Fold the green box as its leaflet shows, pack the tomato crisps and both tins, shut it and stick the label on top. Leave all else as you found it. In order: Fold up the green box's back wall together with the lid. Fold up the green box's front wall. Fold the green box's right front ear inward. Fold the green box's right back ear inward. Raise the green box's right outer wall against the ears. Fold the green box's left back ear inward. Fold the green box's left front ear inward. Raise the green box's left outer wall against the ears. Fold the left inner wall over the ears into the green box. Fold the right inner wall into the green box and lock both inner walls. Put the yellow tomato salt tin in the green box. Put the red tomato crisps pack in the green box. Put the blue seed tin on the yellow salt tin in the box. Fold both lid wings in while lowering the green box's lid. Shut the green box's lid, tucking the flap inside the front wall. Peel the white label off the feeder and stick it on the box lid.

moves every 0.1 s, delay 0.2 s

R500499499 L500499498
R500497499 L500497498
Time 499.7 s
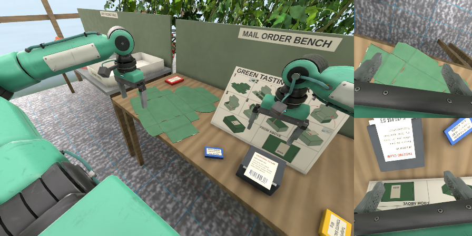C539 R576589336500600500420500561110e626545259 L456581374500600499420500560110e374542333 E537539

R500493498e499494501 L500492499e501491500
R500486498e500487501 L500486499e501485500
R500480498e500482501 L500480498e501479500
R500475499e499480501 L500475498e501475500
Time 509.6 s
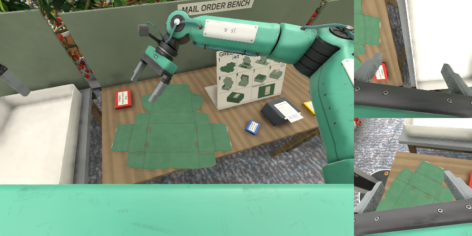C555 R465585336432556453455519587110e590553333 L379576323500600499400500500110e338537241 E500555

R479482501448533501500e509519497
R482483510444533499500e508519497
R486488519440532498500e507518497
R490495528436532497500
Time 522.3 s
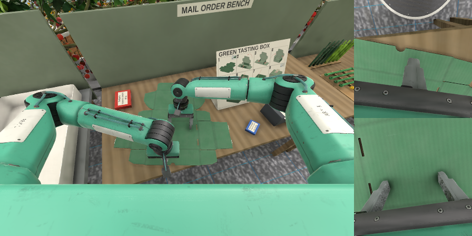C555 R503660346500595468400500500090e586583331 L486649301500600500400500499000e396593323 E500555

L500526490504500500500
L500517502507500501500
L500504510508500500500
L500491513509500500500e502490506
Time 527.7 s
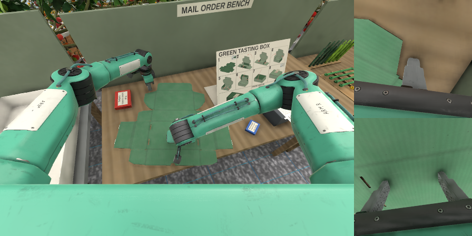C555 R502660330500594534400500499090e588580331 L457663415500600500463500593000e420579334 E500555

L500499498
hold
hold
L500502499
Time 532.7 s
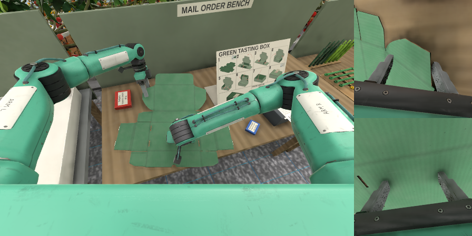C555 R502660329500595533400500499089e588580331 L458645393517594471499530596061e402572331 E500555

L509481472497497489483
L508483473502497490500
L507485475506498493486
L505490481509499496500
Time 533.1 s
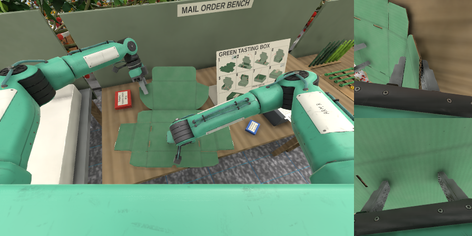C555 R502660329500595533400500499089e589580331 L461635382533589467500535594027e389572325 E500555

L504495487508500498486e482495489
L503498493505500499500
hold
hold
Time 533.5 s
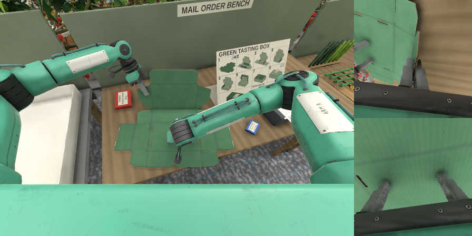C555 R503660329500595533400500499089e589580331 L462633377536591480500522598002e380570320 E500555

hold
hold
R502507502503501500500 L502484484499501500500
R501507501505501500500 L502468470
R501507501507501500500 L502467458
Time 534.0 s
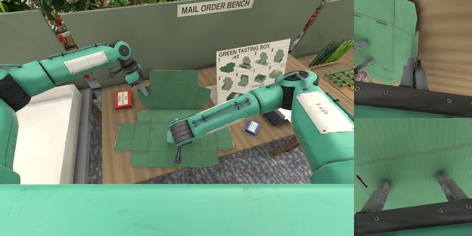C555 R503660328500594534400500499089e589580331 L462630375536591481499520598002e378569318 E500555

R501507500507501500500 L502477452e484490488
R501507500506501500500 L502490450498501500500e480495483
R501507499505501500500 L502501449503501500500e479499480
L502511451509501500500e478502477
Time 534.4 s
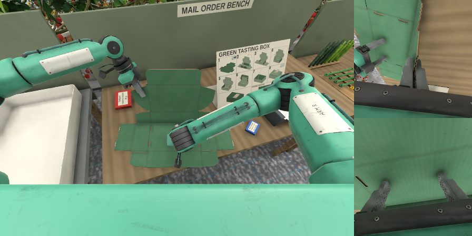C555 R503660329500590543400500499090e587582331 L462619358536592485499517599002e367564311 E500555

R500507499500501500500 L502519454513501500500
L502525460513501501500
L502528467511501501500
L502527475510501501500
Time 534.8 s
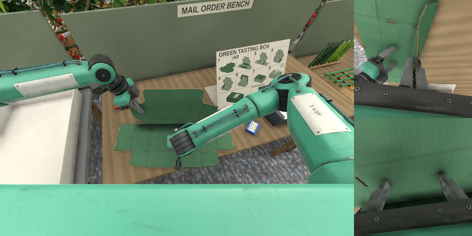C555 R503660329500588547400500499089e586582332 L462625340536593505500495600002e357565300 E500555

L502528480508501500500
L501525488502500500500
L501521495
hold
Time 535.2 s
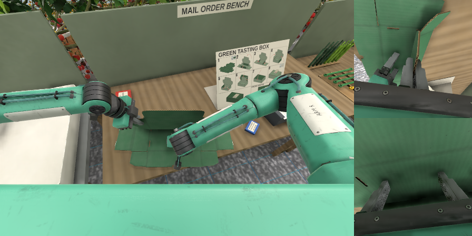C555 R502660330500588547400500499089e586583333 L462629332537590523499476597003e353569295 E500555

L501515502
L501501511493501501500
L501485523492501501500
L501477534494500501500
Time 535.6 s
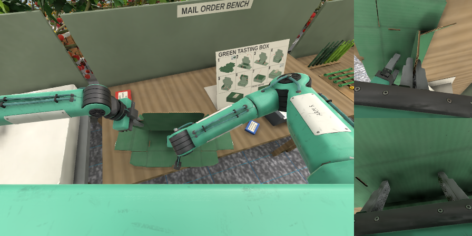C555 R502660329500589547400500499089e586582332 L462628334537592516501483598002e354568295 E500555

R501507499 L501478540497499501500e512488518
L501488543e513491518
L501497542501499501531
L501504528
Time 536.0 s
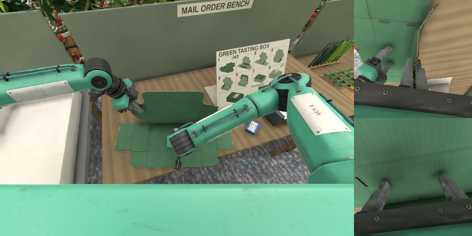C555 R502660329500589546400500499089e586582332 L462619348537593510501489599002e358563302 E500555

hold
hold
L500499501500500500500
L499500509496500500500
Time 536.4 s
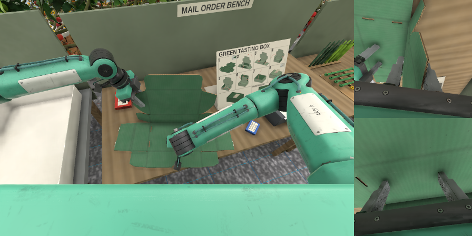C555 R502660329500589546400500499089e586582331 L462620354536593511501488599033e361563304 E500555

L499501518491499500503
L499501522489499500500
L499501522488500500504
L497499526487500500500
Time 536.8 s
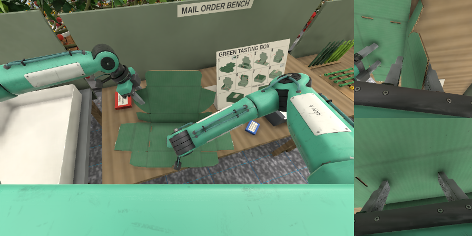C555 R502660329500589546400500499089e586582331 L462621361536593501500499600036e365564308 E500555

L496498531488500500500
L495497530492500501500e522497519
L492496524496500501500
L482492513499499501500
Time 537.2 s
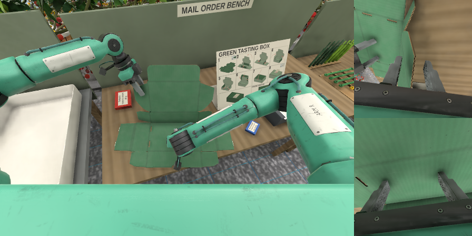C555 R502659329500589546400500499089e586582331 L460621373536592485500516599040e373564316 E500555

L472489503500498501500
L467488498501498501500
L469489497501498501500
L481494498
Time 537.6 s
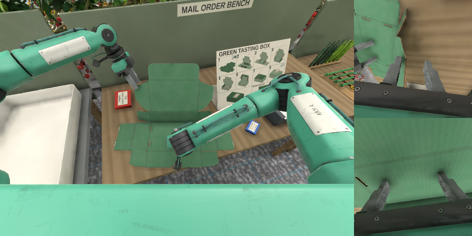C555 R502659329500589546400500499089e586582331 L449616376535593485498517599040e370562313 E500555

hold
L500500500
L501499500
R501505499 L500500496500498501506
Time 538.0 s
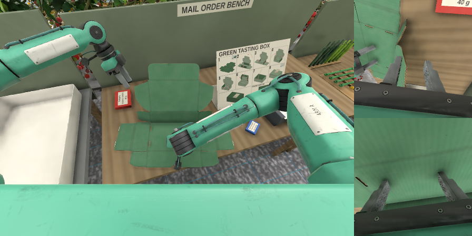C555 R502659329500589546400500499090e586582331 L444615376534593486497517599040e367561311 E500555

R502495498e501494501 L498508480500489505500e489496489
R504484494497501500478e504487502 L497517462500478509507e480495479
R510479483495500500500e510486500 L501521452499473510500e480498477
R517484472492500500460 L506522451499471509508e484501482
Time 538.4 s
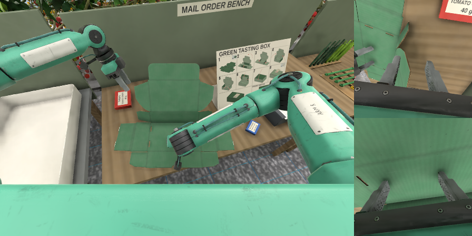C555 R503656327500590544400500500089e587579331 L443619367530595491479516597053e362560305 E500555

R523489465489500500475 L515523453498469508500e492502491
R525493461487500500472 L522524455497467507509
R525497457487500500500 L528524459497466506500
R524501455486500499478e521505490 L532524466496466506515
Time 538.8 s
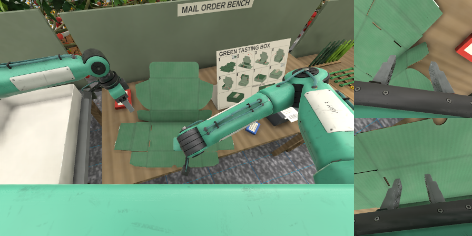C555 R513651311500596528400500500021e596577329 L450630345518598501432512572070e358561301 E500555

R521506454486500499500e519509490 L537524478495465508500
R518512457487500500500e516513489 L543523490494466508514
R513520471491501500500e511516490 L548524498493467508500
R507525486495500500500e506515492 L549524503493470507500
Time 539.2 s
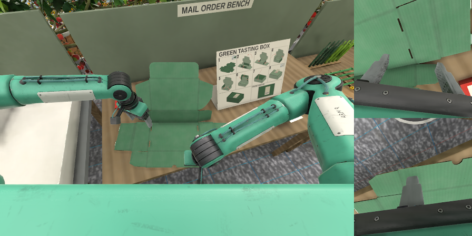C555 R521655293500600510400500500000e603581325 L467640338506600500405506530100e371566314 E500555

R501525495498500500500e502515494 L545528504495478505500
R500521498e500511496 L537532504498487503500
R499512499 L523532502500494501500
L510530500500497499500
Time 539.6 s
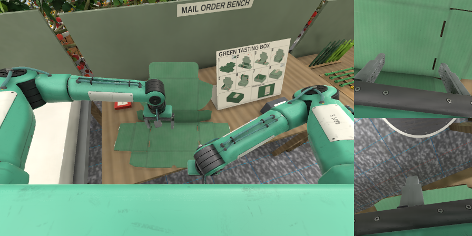C555 R522664291500600507400500500000e604588322 L483652339499600495400499502100e394575327 E500555

L502525500
L500518500
L500510499
hold
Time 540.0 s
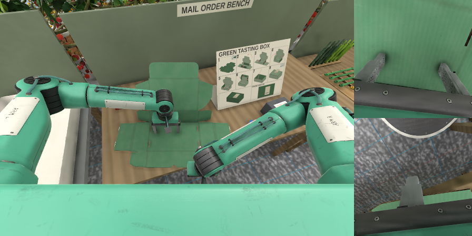C555 R522665291500600507400500500000e604588322 L486662340500600495400500499099e398582327 E500555

hold
hold
hold
hold
hold
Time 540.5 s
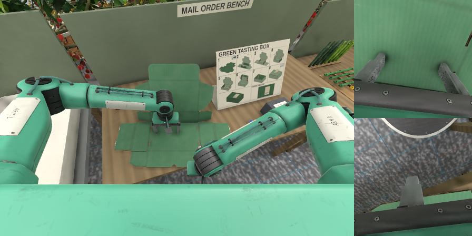C555 R522665292500600507400500500000e604588322 L486662340500600496400500499099e398582328 E500555

hold
R499500501
hold
R500499500
hold
R500500503
R500501511 L500509499
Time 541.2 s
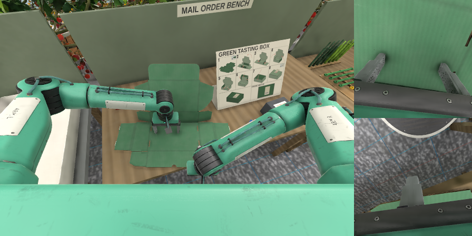C555 R522665292500600507400500500000e604588323 L486662340500600496400500499099e398582328 E500555

R500499513
R500495510
R500491506
R499488507502500500500 L500510498499501500500
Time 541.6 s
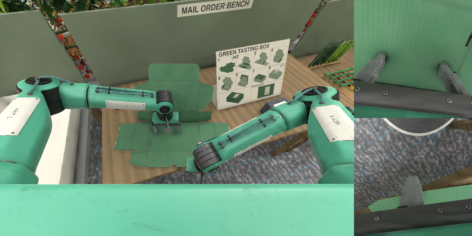C555 R522665296500600507400500500000e606586323 L486662340500600496400500499099e398582328 E500555

R499484508504501500500
R499479511507501500500
R499476516511500500500e497483507
R498475521515500501500
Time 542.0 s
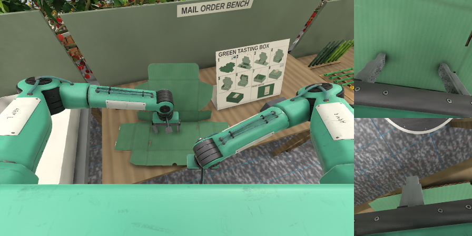C555 R522659298501600509400500501000e606583324 L486662341500600496400500499099e398582328 E500555

R496477530517500501500
R495482539518500500500
R494491544516500500500e497488505
R494500545513500500500e498490504
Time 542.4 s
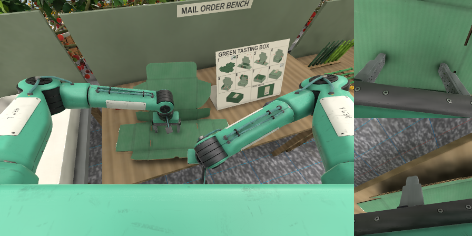C555 R521650307500596529400500500000e604577326 L486662341500600497400500499099e398582328 E500555

R496509540508500500500e499495501
R497516532504500500500
R499516521
R500509509
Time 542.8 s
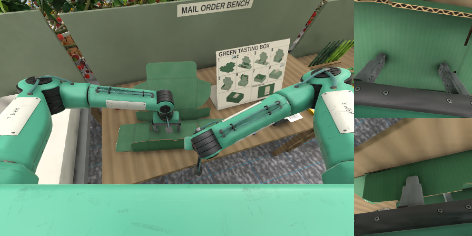C555 R519651324500590543400500500000e603574327 L486662341500600497400500499099e398582328 E500555

hold
hold
R501498495
R501488483499500500500
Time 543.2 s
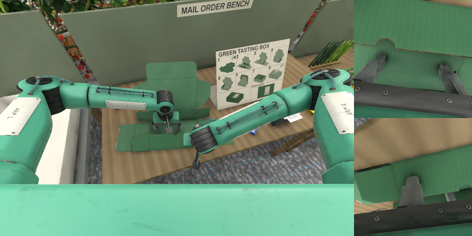C555 R519654327500590544400500500000e603575327 L486662341500600497400500499099e398582328 E500555

R503485470496500500500e501498500
R505490462492500501500e505500498
R508501460488500505500e518504490
R512511462484499509500
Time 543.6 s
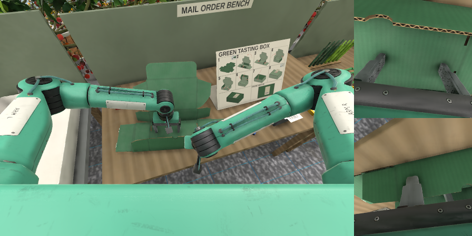C555 R520649318500592540400500500000e604575326 L486662341500600497400500499099e398582328 E500555

R517514470483498514500
R521512479485498519500
R522509487490498523500
R521507494496499525500e565491430
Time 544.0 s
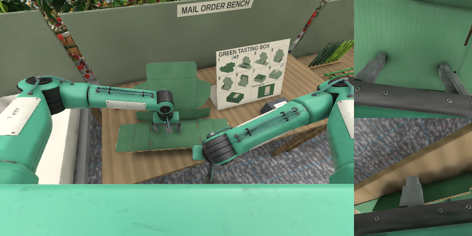C555 R526653304484597519401483500000e626577311 L486662341500600497400500499099e398582327 E500555

R520507500501501526500e553491429
R518506504505503526500
R514503504505503520500
R506501501502501510500
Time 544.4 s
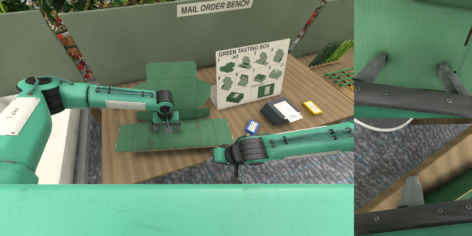C555 R535657302449585515414448501000e649574281 L486662341500600497400500499099e397582328 E500555

R500500501
R498499500500500500500
hold
hold
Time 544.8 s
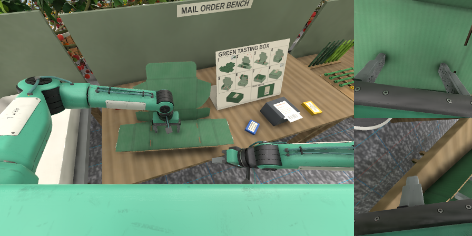C555 R538658303438576519422437500000e652573275 L486662341500600497400500499099e398582328 E500555

R501499517500498500500 L498508495
R503498534500497500500
R504496543500496500500 L498507496
R502495541500496499500e488484526
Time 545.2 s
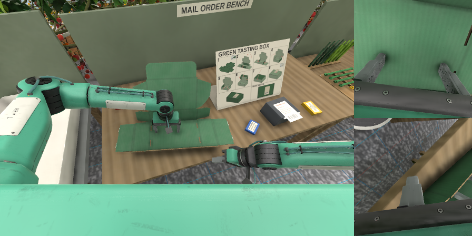C555 R538657311438576518422437498000e650570279 L486662341500600497400500499099e397582328 E500555

R492492537e488495523
R481491531500499500500e484500527
R470491523
R462494513
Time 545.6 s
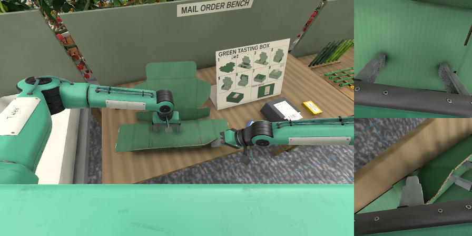C555 R537655325438577515422437495000e645565291 L486661341500600496400500499099e397581327 E500555

R461498500
R465501491
R478501491
R495500497
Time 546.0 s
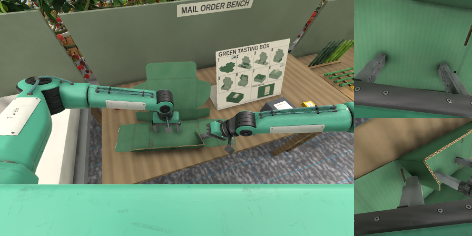C555 R522653329438577515422438495000e637573300 L486662341500600496400500499099e397582327 E500555

R519498506e509484493
R539497513e518468485
R548498517501501500500e521470478
R549501519501501499500e520486473
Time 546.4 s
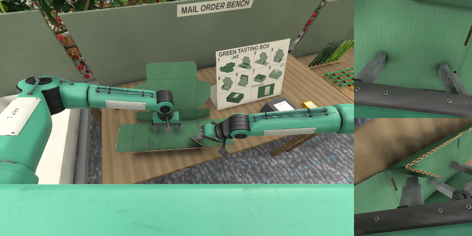C555 R527653330437576515422437495000e640568298 L486662341500600496400500499099e398582327 E500555

R544504524502501499500e515493478
R536505531503502499500e508496488
R523504540503502498500
R511504546502501498500
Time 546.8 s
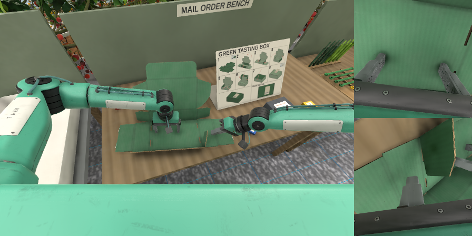C555 R546654341438576519422438495000e646563288 L486662341500600496400500499099e397582327 E500555

R503502550502501499500
R499502551502502499500
R493502546502502499500e480508526
R486503536e479506526
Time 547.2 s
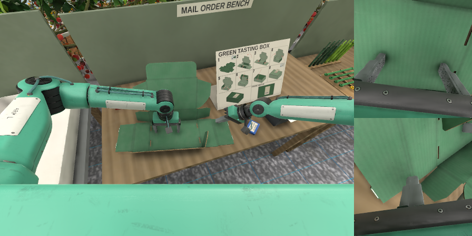C555 R549655359440577522421439495000e641567295 L486662341500600496400500499099e397582327 E500555

R477503519e479501525
R472503501e483497520
R479499480500499500500
R486497460497498501500
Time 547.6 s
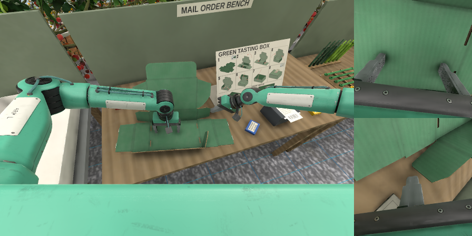C555 R541657372441577524420440495000e633567305 L486661340500600496400500499099e397581327 E500555

R484496450495497502500
R479495453495496502500e502495498
R469497463496497501500e492493510
R460498475498498501500e484499518
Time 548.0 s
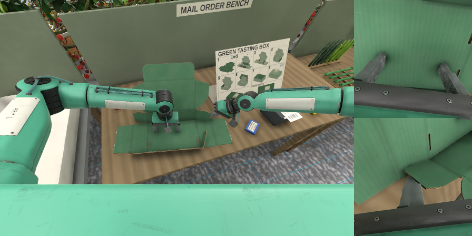C555 R536655355438577518422438495000e636564303 L486661341500600496400500499098e397582328 E500555

R457499490e480511520
R460501501
R475501504
R494499500
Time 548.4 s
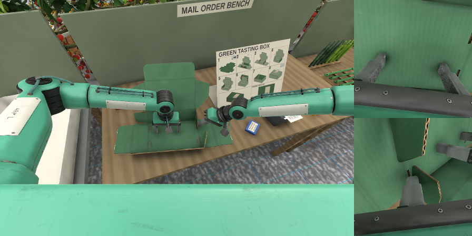C555 R521655349437576516422437495000e628566311 L486662340500600496400500500098e397582328 E500555

R519498495
R538497491500500499500
R547497491499500496500e527488473
R548498494498499492500e523485476
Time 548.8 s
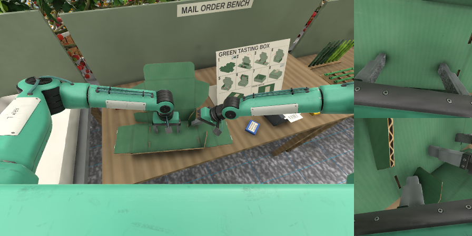C555 R523654349437576515422437495000e633566307 L486662340500600496400500499098e398582327 E500555

R548499495497498484500e514481485
R549500494495497477500e508484491
R550499494495497473500e504488496
R550498494495498472500e501486499
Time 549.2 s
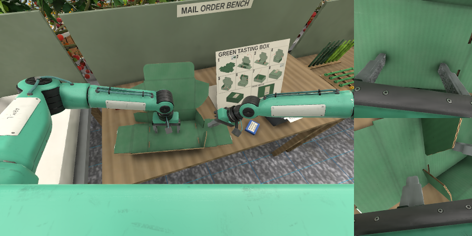C555 R546654346455589510411455496000e640559299 L486662340500600496400500500098e397582327 E500555

R549498494495498473500e497488503
R545500494495498475500e499496502
R531509496496498482500e497504505
R515518498498499490500
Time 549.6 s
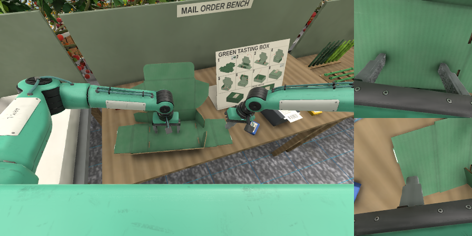C555 R567654343491600502401491495000e641555297 L486662340500600496400500499098e398582327 E500555

R505521499
R501517500
R500509500
R499504500
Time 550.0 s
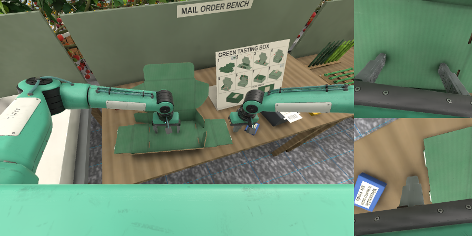C555 R572662342500600500400500494000e639559300 L486662340500600496400500499098e398582327 E500555

hold
hold
R485502503500499500500
R474501505500498500500
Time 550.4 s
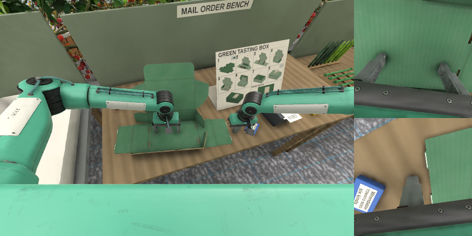C555 R571662343500600500400500494000e639559300 L486662341500600496400500499098e398582328 E500555

R477501504
R489500501
R493493500e497494504
R491484500
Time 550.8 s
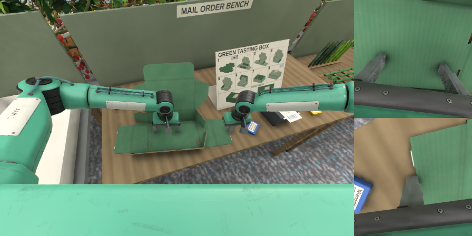C555 R565662344501600500400501492000e634559305 L486662340500600496400500499098e397582327 E500555

R487476500
R484472499
R481472498
R477474498
